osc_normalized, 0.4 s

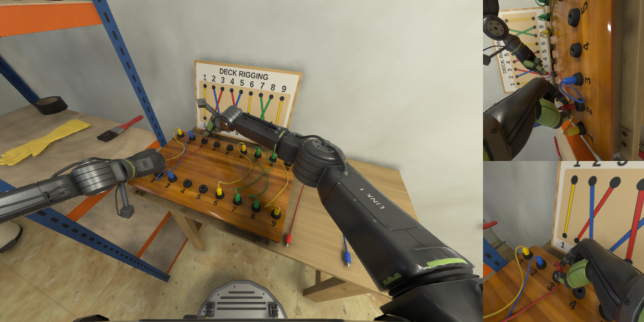R 682 157 103, 6 61 -79, 100 -6 3, 4, tips 17 34 124, 16 60 125, 7 45 63, -10 43 56, -22 41 51. L 489 310 94, 60 41 -69, -53 84 3, 2, tips 17 -35 123, 18 -59 125, 7 -45 63, -10 -43 56, -22 -42 50. Base. Head 0 46. Camera 104 2 525, 69 0 -72, 0 -100 0

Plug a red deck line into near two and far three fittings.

[-0.004, 0.033, -0.074, -0.012, -0.004, 0.004, 1.00, 0.000, 0.000, 0.000, 0.000, 0.000, 0.000, 0.000, 0.000, 0.000, 0.000, 0.000, 0.000, 0.000, 0.000, 0.000, 0.000, 0.000, 0.000, 0.000, 0.000, 0.000, 1.00, 0.000, 0.000, 0.000, 0.000, 0.000, 0.000, 0.000, 0.000, 0.000, 0.000, 0.000, 0.000, 0.000, 0.000, 0.000, 0.000, 0.000, 0.000, 0.000, 0.000]
